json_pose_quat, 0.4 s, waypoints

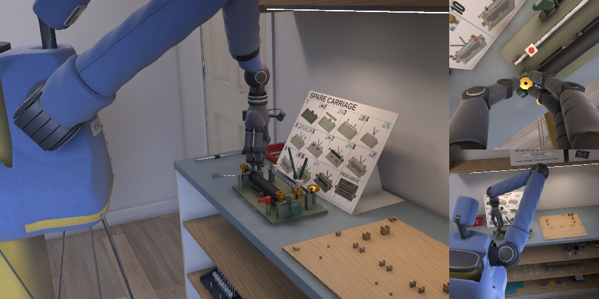R 636 -4 94, 0 1 -100, -55 -83 -1, 13, tips 0 -18 176, 15 17 177, -15 18 178. Base. Camera 323 -1454 597, 13 94 -30, 99 -15 -5
{"arm": {"position": [0.636, -0.004, 0.094], "rotation": [0.005, -0.957, 0.289, 0.000], "gripper": 0.013, "thumb": [0.000, -0.018, 0.176], "index": [0.015, 0.017, 0.177], "middle": [-0.015, 0.018, 0.178]}, "base": [0.000, 0.000, 0.000]}

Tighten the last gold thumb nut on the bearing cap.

{"arm": {"position": [0.637, -0.005, 0.094], "rotation": [0.004, -0.763, 0.647, 0.002], "gripper": 0.000, "thumb": [0.000, -0.010, 0.172], "index": [0.015, 0.012, 0.175], "middle": [-0.015, 0.008, 0.175]}}
